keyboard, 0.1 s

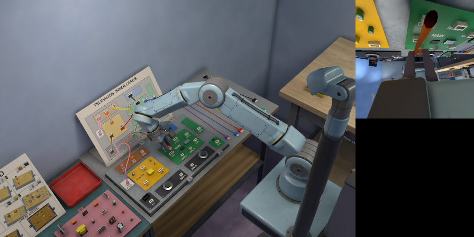R -139 1261 1068, 42 90 -15, 34 0 94, 15. Base. Camera 1343, -5 71 70, 100 7 0

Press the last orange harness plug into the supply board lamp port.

> a8 r3 s7 i2 e2 j5 x15
